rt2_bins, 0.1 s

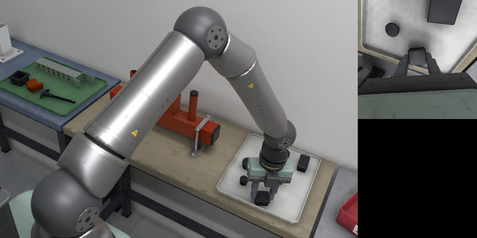R 513 -234 35, 0 0 -100, 49 -87 0, 39. Base. Camera -268 -363 882, 69 36 -63, 50 -86 6

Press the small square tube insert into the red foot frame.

0 128 128 128 128 128 128 193 128 128 128
